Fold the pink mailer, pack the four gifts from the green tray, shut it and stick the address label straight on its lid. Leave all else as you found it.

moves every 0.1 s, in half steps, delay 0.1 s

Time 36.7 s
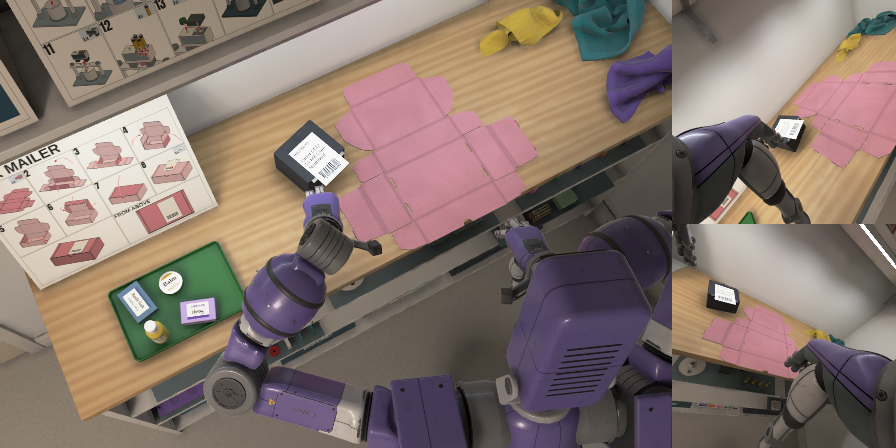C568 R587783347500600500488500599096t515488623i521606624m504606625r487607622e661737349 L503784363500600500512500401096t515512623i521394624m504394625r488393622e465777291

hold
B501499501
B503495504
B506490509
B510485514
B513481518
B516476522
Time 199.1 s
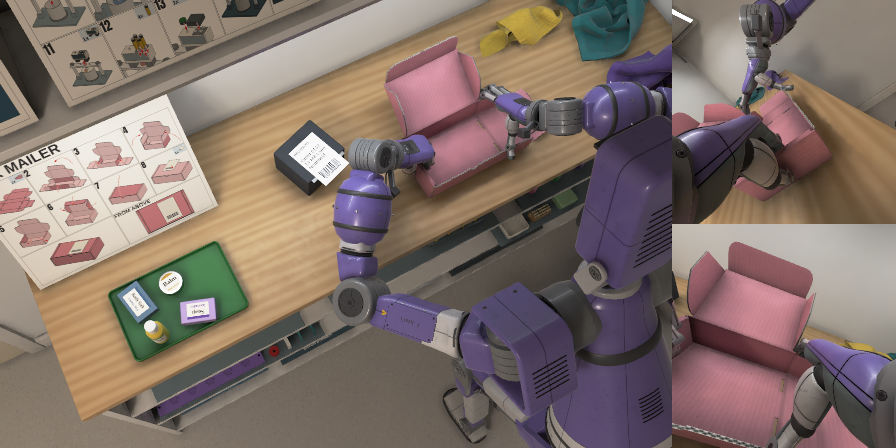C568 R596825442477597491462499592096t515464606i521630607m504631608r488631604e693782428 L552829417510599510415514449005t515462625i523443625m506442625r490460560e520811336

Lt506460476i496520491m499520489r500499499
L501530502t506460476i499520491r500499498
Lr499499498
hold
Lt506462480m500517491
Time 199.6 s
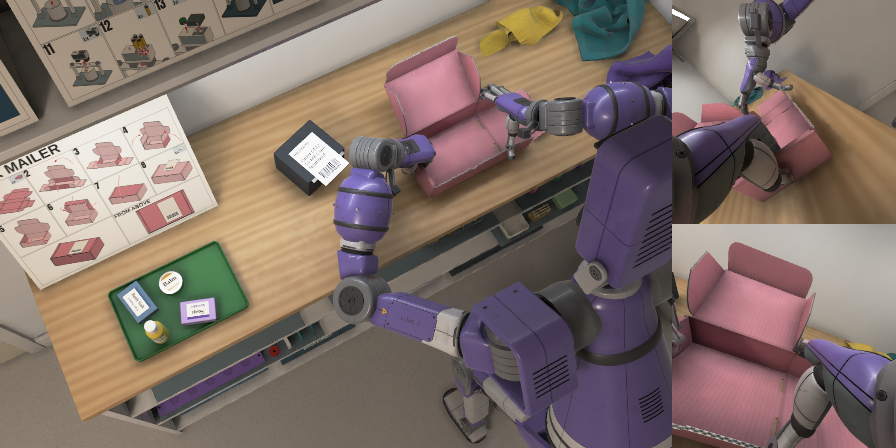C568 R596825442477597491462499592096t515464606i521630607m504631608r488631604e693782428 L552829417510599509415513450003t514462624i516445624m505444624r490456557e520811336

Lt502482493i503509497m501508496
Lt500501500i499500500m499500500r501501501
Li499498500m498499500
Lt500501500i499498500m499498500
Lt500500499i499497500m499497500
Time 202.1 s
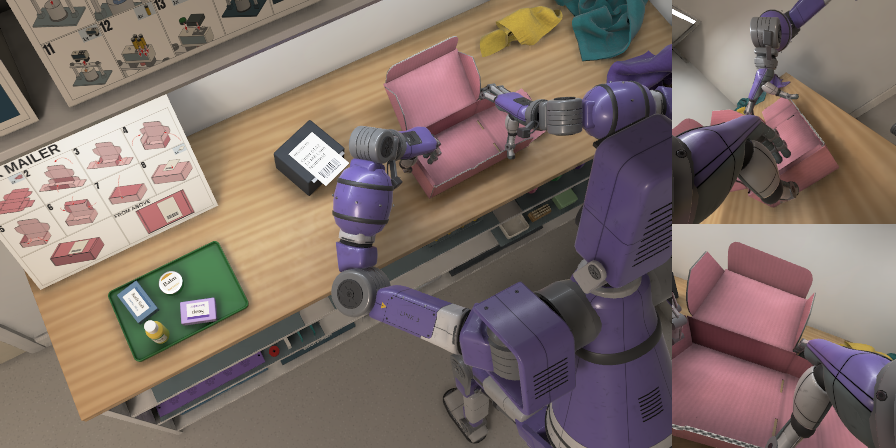C568 R596825442477597491462499592096t515463606i521629607m504631608r488631604e693782428 L552817417510599507415512449037t515479624i524428625m506427626r490460566e519806340

Rr500501500 L532472522496496506500
L573494548491488514500
Ri501500500 L587528556491488514500
Rr500499500 L567562544494490511500
Ri500501500 L536578526496494506500
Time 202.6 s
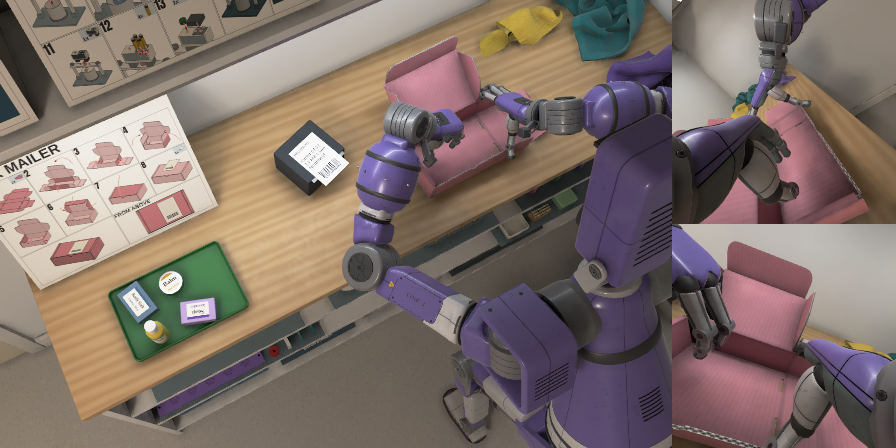C568 R596825442477597491461500592096t516463606i522629607m504631608r488632604e693782428 L567820427501600501419501442037t515479624i524427625m506427626r490460566e526804352

L515576511e508528493
Rt498504503 L501556502
L497538499
Ri500499500 L498522501501500502500
Rr500499501 L498518501499500503500
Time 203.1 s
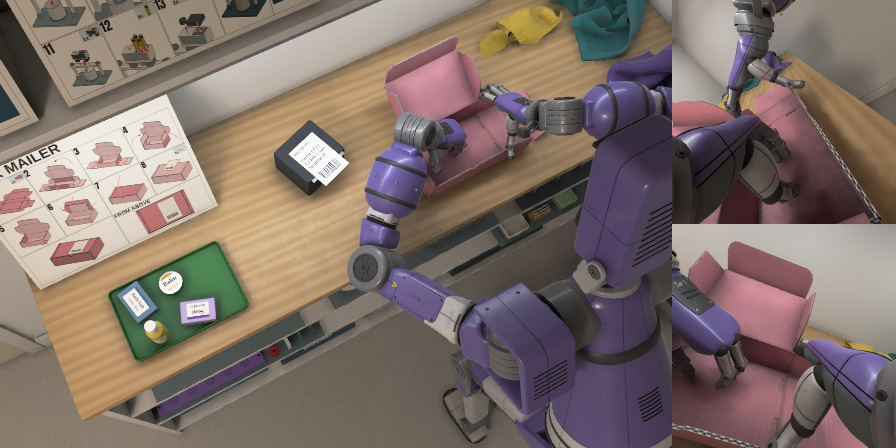C568 R596825442477597491461500592096t515464606i521630607m504631608r487631604e693782428 L569833428500600500419500441037t515479624i524427625m506428625r490460566e527809351

L497518499497500503500
L496522500m500499500
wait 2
Lm500498500
hold
R503512507507496495500t497504502 Li500499501m501498501
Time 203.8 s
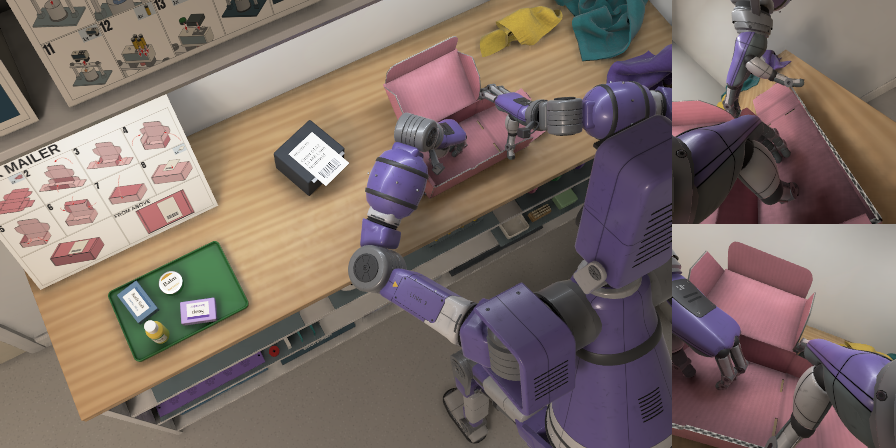C568 R596825442477597491461499592096t515464606i521630607m504631608r487631604e693782428 L569833428499600500419499441037t515480624i524427625m506427625r490460566e528809351

R510512515509492486500
R520514524513486478500
R525514529513484473500
R522514528512486476500
R514508520509488484500t497504503
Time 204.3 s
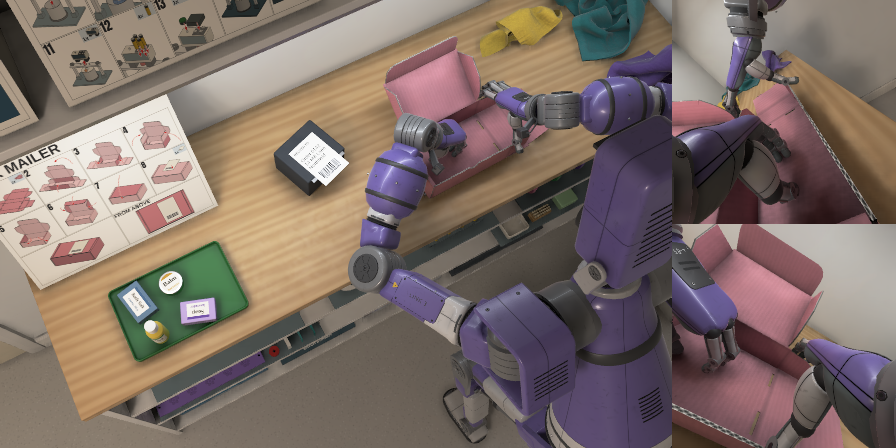C568 R601826447497600497452501588096t515464606i521630607m504631608r487630605e691780429 L569833428500600500419500441037t515480624i524428625m507427625r490460566e528810351

R507508512506494493500 Li500498501m500499501
R503506507506498498500
hold
Rt498503502 Lt499500500
Rt500501502i500497503m500497503r500497503
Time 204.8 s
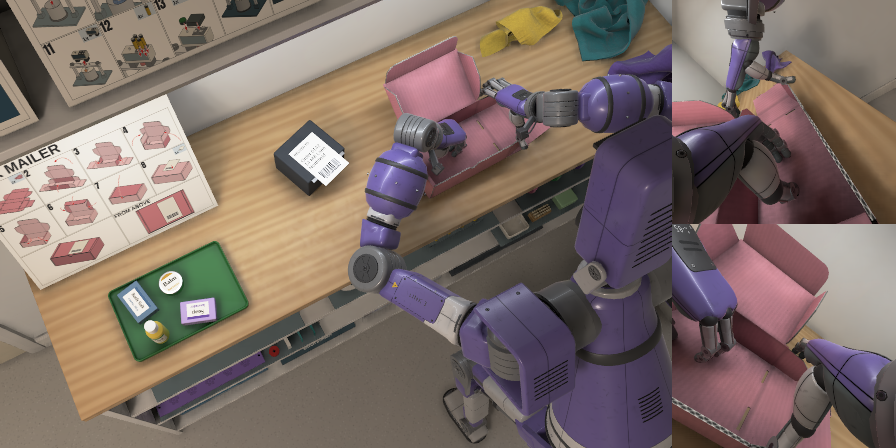C568 R602827448501600499449501586096t514464606i521630607m504631608r487630605e691779429 L569833428500600500419500441037t515480624i524428626m507427625r490460566e528810351

R500504504t501500500i500492507m500491507r500492507
R500500504i500489510m500487510r500488510 Lm499499500
R500494504i500488509m500487509r500487509 Li499497500
R500490504i500494504m500488508r500487508
R499492503i500502497m500488507r500487507
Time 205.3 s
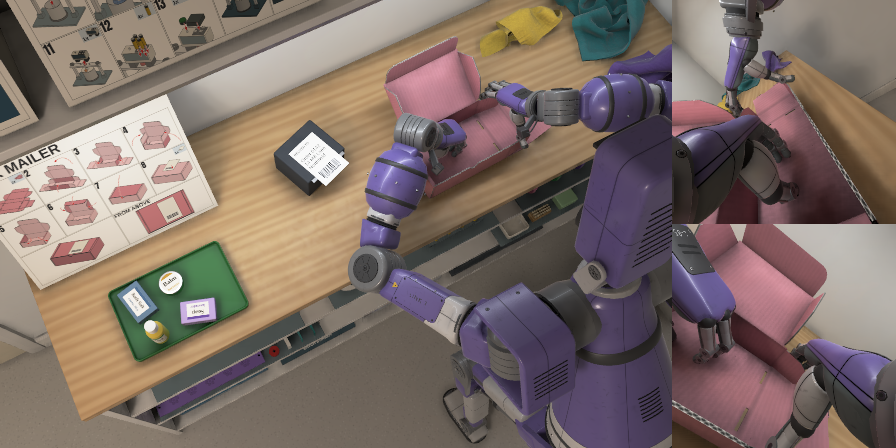C568 R603825448501600500449500586096t515464606i521618617m504615620r488615617e691779429 L569833428500600500419500442038t515479624i524427625m506426625r490460566e528810351

R498494501i500504496m500488505r500489505 Lm500500501
R496496500t500504503i500495503m500499500r500499501 Li500497501
R493498499t500513509i499486507m500498499 L496522500497498503500
R490498496t500523513i499479508m500494499e488492503 Lt499499501m501500501
R484500493t501525512i499482506m500490501e484492504
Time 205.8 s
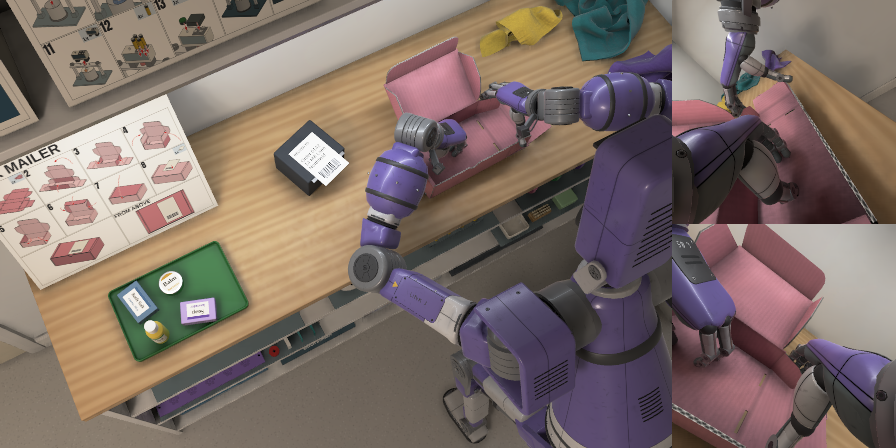C568 R602824448500600500449500586096t514474615i520611620m504607623r488609620e690778429 L569833428499600500419499441037t515480624i524428625m506427625r490460566e528809351

R478502489t502521509i501481506m500489503 Li500496501
R473504485t503526507i502478507m500488503r500494501
R465504482t503526505i503474506m500484501r500488501
R459506478t503531502i502478502m500486499r500484501
R460504480t503524500i501487499m500490498r500487500
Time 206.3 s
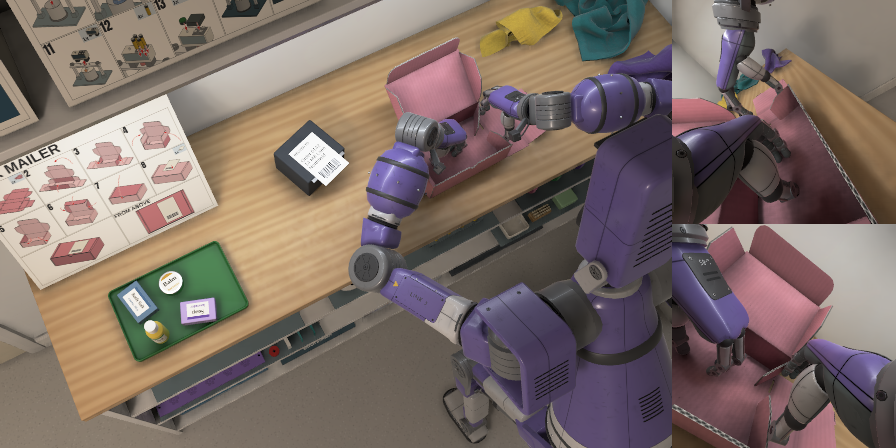C568 R595824444500600500449500586056t513511625i520578628m504586625r488598621e683778431 L569833428499600500419499441037t515479625i524427625m506427625r490460566e528809351

R464502484501500502500t503528497i500485495m500489498r500489500 Lt499500499i500496501
R469504497511498506500t503517496i501493497m501495500
R477508512520498512500t501503498i501502499m501501501
R487508516520500512500t500488501i501511501m501506501e502508499
R493504516514500509500t499482502i500508501m500500501r500492500
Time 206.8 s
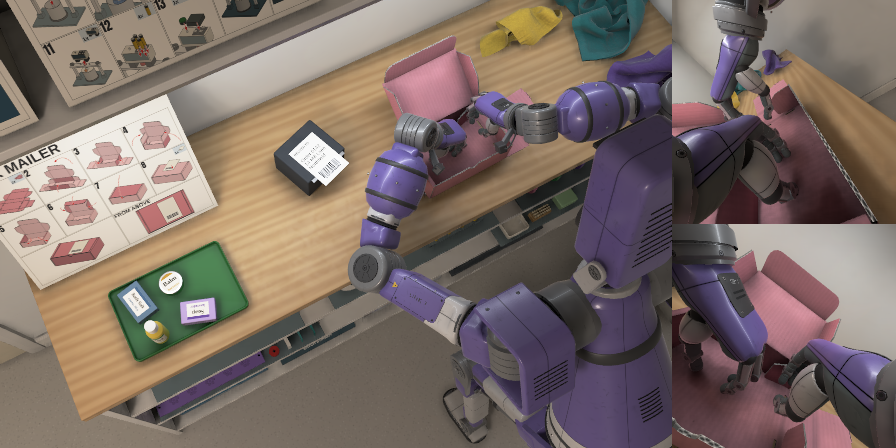C568 R588825444494599511450487585029t516531622i521573625m504576624r487586621e679780431 L569833428499600500419500441037t514479624i524428625m506427625r490460566e528809351

R496502510509500505500t499481502i500509501m500506502r500496500 Lt501500500i499495501
Rt499483501i500510500m500514502r500502500 L497522497495500504500
Rm500517501
R499502503t500494500i500505500m500517500 L499502503500500500500
Rm500515499 Li501496500
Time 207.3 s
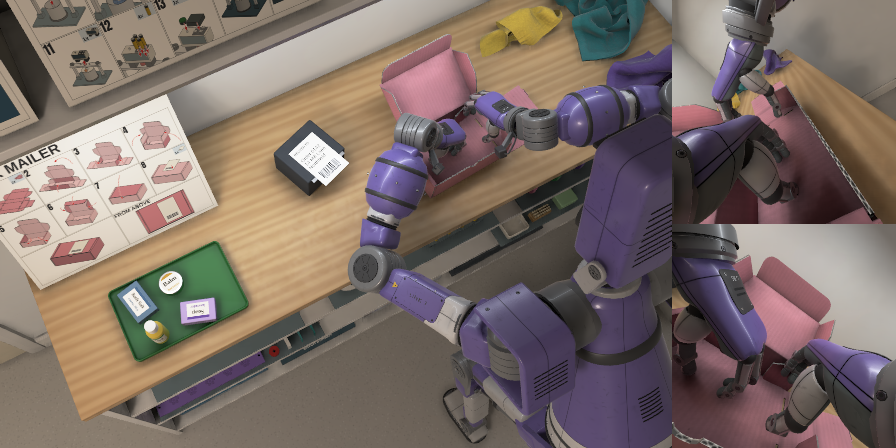C568 R588825445491598515450483585062t515508624i521586625m504586626r488586621e679780431 L569833428500600501419500441038t515479624i522425626m507427626r490460566e527810350

Li502498500
Rm500503500 Li501502499
Rm500499500 Li501503500
Rm500497500 Li500503500m500500499
Rm500496500 Li500502500
Rm500496500 L499510496496500501500
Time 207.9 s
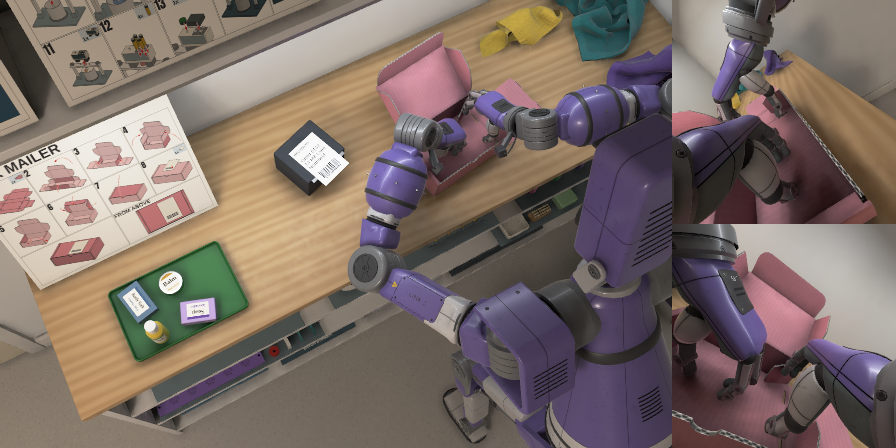C568 R588825445491598515450483585067t515507624i521586626m504592625r488587621e679780431 L569833429500600501419500441038t515479624i524425626m507427625r490460566e528810351

Rm500496500 L498522494495500504500i500502500
R501502502500498500500m500496500 L498524494493502505500
L497524493i500501500
R503502492486500493500 Lt500496500i500502500m500501500r500500499
R509502475469500482500 Lt500492499i500504500m500503500r500500497
